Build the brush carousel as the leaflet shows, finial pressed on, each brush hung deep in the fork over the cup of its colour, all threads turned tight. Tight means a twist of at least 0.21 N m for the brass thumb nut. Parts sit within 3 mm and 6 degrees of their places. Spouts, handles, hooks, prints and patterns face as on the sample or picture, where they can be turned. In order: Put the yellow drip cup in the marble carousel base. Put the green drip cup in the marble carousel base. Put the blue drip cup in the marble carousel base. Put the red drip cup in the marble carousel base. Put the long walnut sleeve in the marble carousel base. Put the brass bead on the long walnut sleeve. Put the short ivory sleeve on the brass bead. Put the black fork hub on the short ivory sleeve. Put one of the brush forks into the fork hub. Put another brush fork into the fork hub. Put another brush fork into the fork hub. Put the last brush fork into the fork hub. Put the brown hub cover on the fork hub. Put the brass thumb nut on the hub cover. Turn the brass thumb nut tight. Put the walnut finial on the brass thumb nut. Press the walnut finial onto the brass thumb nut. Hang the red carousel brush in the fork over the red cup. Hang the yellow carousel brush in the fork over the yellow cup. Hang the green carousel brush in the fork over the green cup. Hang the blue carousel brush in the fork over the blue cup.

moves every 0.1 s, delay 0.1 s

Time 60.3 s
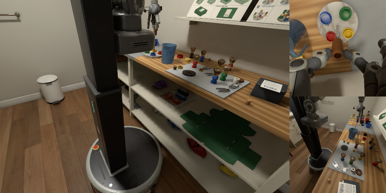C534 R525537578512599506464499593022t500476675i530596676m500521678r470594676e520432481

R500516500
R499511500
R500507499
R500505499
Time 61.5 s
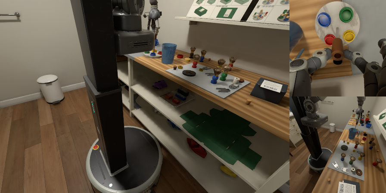C534 R525546578512599506464499593022t500476675i530596676m500521678r470594676e521436484

R500528500
R500537500e508517510
R500542500
R500542500
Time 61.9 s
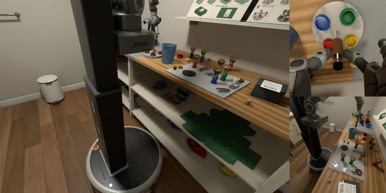C534 R525561578512599506464499593022t500476675i530596676m500521678r470594676e524443488

R500538500
R500532500
R500522499
R500513499
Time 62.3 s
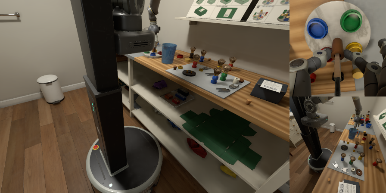C534 R525575578512599506464499593022t500476675i530596676m500521678r470594676e524450493

R500505500
hold
hold
Rt500515495i500499500m500477491r500501500
Rt500506500i500503498m500484495r500505498
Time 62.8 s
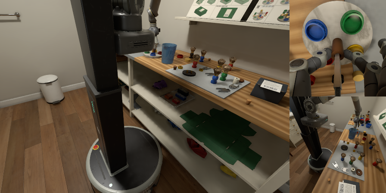C534 R525576578512599506464499593022t500476675i530596676m500521678r470594676e524450493

Rt500480508i500514492m500510504r500515492
Rt500452507i500520488m500538507r500518490
Rt500444502i500524484m500564501r500522486
Rt500449494i500517487m500551498r500517488
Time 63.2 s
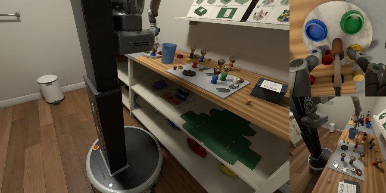C534 R525577578512599506464499593093t500439684i530615665m500556685r470613666e524450493

Rt500471493i500510492m500535493r500511491
Rt500484495
hold
Rt500500498m500498499
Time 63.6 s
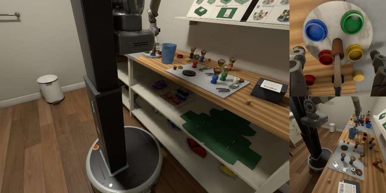C534 R525576578512599506464499593152t500410677i530625657m500590679r470624657e524450493

R500497500t500510499m500489500
R500493500m500489500
R500488500t500509499m500490500
R500482499t500508499m500490499
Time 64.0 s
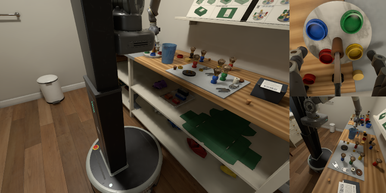C534 R525574578512599506464499593134t500420677i530625657m500577679r470624657e524449492

R500476498500499500500t500507499m500490499
R501471497t500506499m500490499
R501466493500498500500t500507500m500488500
R502465487499497500500t500507500m500487500
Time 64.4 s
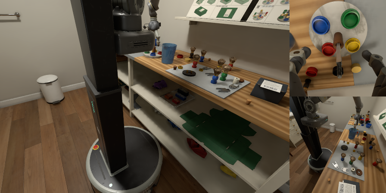C534 R526561576512599507462498592113t500428676i530625657m500564678r470624657e523441487

R504469480499496501500t500508500m500487500
R504474475499494501500t500509500m500488500
R506481469498492501500t500509500m500488495e507480473
R506487466497491501500t500509500m500488491e508482473
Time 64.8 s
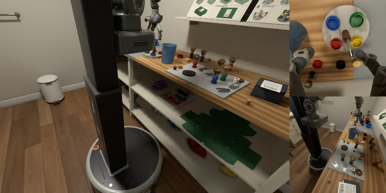C534 R528549565511599507454499589088t500437676i530625657m500548677r470624657e525430476

R507494464498491501500t500509500m500487484
R506499462498491501500t500510500m500488487
R506501461497491501500t500510500m500496493
R507502462498490501500t500511493m500497497
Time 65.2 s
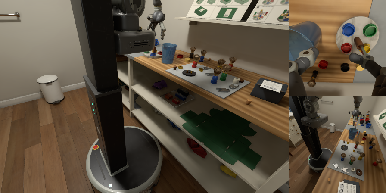C534 R531548549509599505441501581062t500447676i530625657m500533661r470624657e527423464

R507503463498490501500t500512489m500498499
R506502462498491501500t500512484m500497499
R506502462498491501500t500512488m500499500
R507502462498491501500t500506498i500498502m500494498r500498502
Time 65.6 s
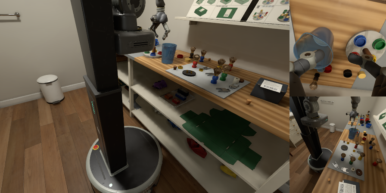C534 R534549532507600504430502571044t500463661i530625657m500531660r470624657e527417453

R507502462498491501500t500496504i500499500m500499500r500501500
R507502462498490501500t500498499i500500499
R508502463498490501500t500501496i500501499
R511503464498490501500t500504495e502495476
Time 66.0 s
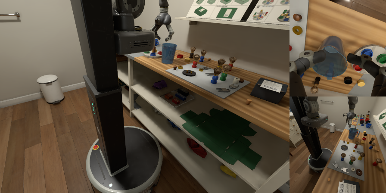C534 R537550515505600503420502559042t500464660i530624657m500530660r470625656e526413442

R515503465498490501500m500501500
R518503466498489501500i500497503m500494498r500498502
R523502470498489502500t500502500i500500501m500501500r500499500
R528503474499489502500
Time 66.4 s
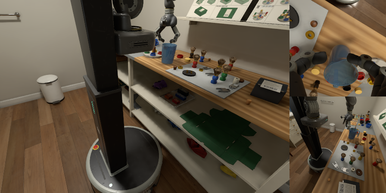C534 R545551501503600502411502545037t500466658i530624658m500527659r470624658e528412432

R533503481499489501500t500501500i500501499m500503501r500501499
R535504486499490501500r500503497
R533508490499491501500r500503497
R531513493499492500500r500505496
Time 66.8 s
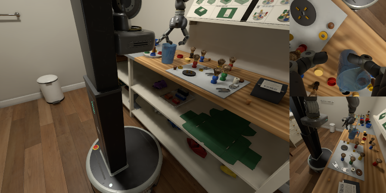C534 R560554494501600501405500530039t500467658i530623659m500530660r470621661e536416426

R527521494499494500500i500503497r500503497
R521528496499495500500
R516533497499496500500r500504496
R511535498500497500500r500503497
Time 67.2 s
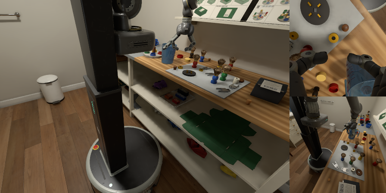C534 R570565492499600500402500522039t500467658i530622659m500530660r470620661e548425428

R505534498
R502531499
R501525500r500503497
R500519500
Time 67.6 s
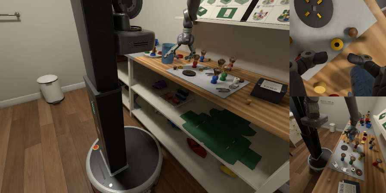C534 R572579492499600500402499521039t500467658i530622659m500530660r470619662e555433433

R500513500r500503497
R500508500r500506494
hold
hold
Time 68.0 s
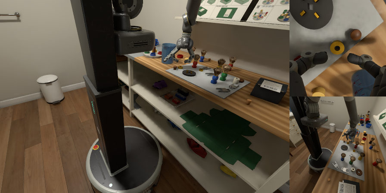C534 R572583492500600500402500521039t500467658i530622659m500530660r470618662e556435434

hold
R499504500
R499510500e505507502
R499516500e507510505
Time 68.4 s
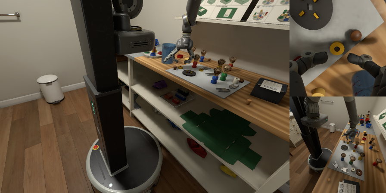C534 R572585492500600500402500521039t500467658i530622659m500530660r470619662e557436435

R500519500e507511508
R500515500e506509507
R500510500500499499500e504506504
Re501502502
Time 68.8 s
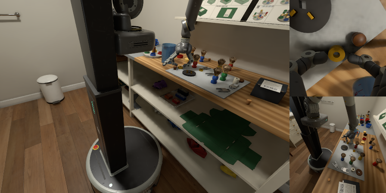C534 R572592492500600500402500520039t500467658i530622659m500530660r470619662e560441438

R500501499500500500500
hold
R500500500t500505500i500502498m500496500
Rm500495500
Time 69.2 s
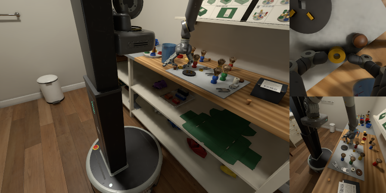C534 R572592491500600500402500520038t500468658i530622659m500530660r470619662e560441438

Rt500505500m500495500
Rt500501500i500503497m500495500
Rt500498500m500495500
Rt500498500m500499500
Rt500502499i500502498m500497498r500504496
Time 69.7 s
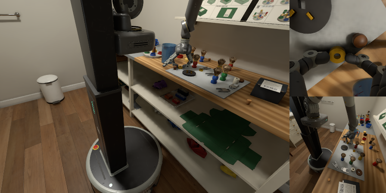C534 R571592492500600500402500520029t500471658i530621660m500524660r470619662e560441438

Ri500499500m500497498r500502498
Rt500504499i500498501m500495498r500501500
Ri500499501r500501500
Rr500500499
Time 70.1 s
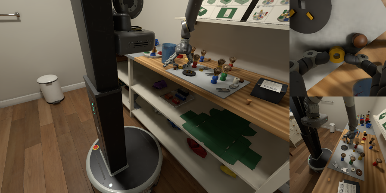C534 R572592492500600500402500520028t500471658i530615665m500523659r470618663e560441438

Ri500502498r500499501
hold
R500499500
R500493500i500497502r500501499
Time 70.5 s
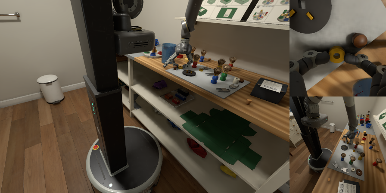C534 R572592492500600500402500520027t500471658i530616664m500523659r470616664e560441438

R500484500t500504499i500495504m500495499
R500469500t500505498i500494504m500494498r500499501
R499454501i500494504m500493498r500496503
R497444502t500506498m500492497r500495504
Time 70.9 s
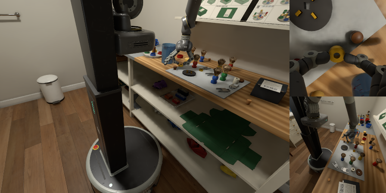C534 R572582492500600500402500520027t500472658i530611668m500522660r470616664e554432432

R495439504t500507497i500494503m500491496
R490439508i500494504m500490495r500497502
R483443512t500508497i500493504m500489495r500497502
R475458518i500493504
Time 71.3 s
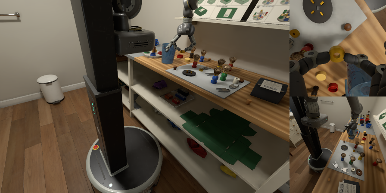C534 R568556494501600500402501520026t500472658i530605672m500522660r470611668e540418425

R469474525i500495502r500496502
R465488537i500496502
R464497546i500496502r500496503e503506528
R467500553r500494503e509512534
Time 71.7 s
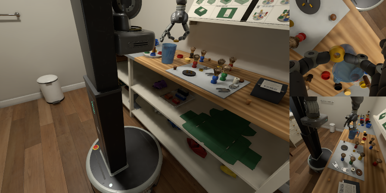C534 R554546507500600500402500520026t500473659i530598675m500522661r470606671e535416433

R473500556i500497501r500496502
R477500559501499500500r500502499
R479500560
R479500560
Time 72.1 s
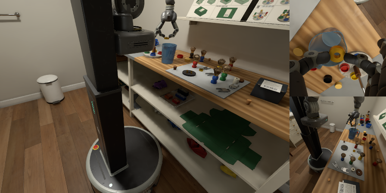C534 R542546532500600500402500520026t500473659i530594676m500522661r470601675e538424452

R480500559
R480500559
R480499559
R481500554
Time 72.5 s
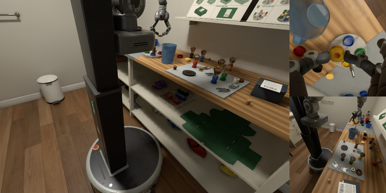C534 R532546558500600499402500520026t500473659i530594676m500522661r470606672e535435472

R484500547501499500500
R489499534e493520525
R494499520
R498499508
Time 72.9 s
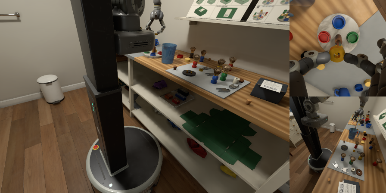C534 R525546576500600499402500519026t500473659i530594676m500522661r470606672e531444484

R500499502
hold
hold
R500503499500500500500
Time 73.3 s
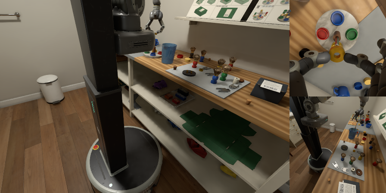C534 R525546578500600500402500519026t500473659i530594676m500522661r470606672e531444485

R500507499
R500513500
R500517500
R500515500
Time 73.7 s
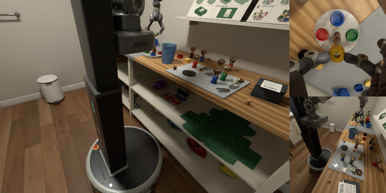C534 R525552578500600500402500519026t500473659i530594676m500522661r470606672e532447486

R500510500500500500500
R500506499
R500505500
R501505500
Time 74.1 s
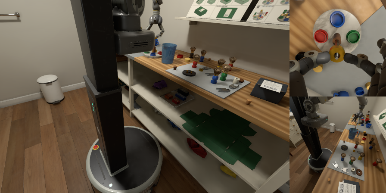C534 R525555578500600500402500519026t500473659i530594676m500522661r470606672e532448487

R500505500
hold
hold
hold
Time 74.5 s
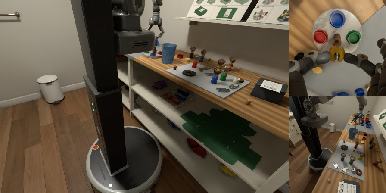C534 R525557578500600500402500519026t500473659i530594676m500522661r470606672e532449487

R500505499
R500512500
R500521500
R501528500
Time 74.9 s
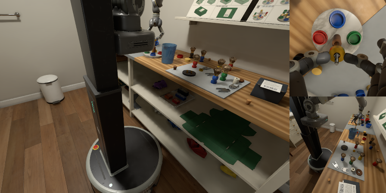C534 R525562578500600500402500519026t500473659i530594676m500522661r470606672e533451489

R501528499
R500523500501500501500
R499515500
R500509499
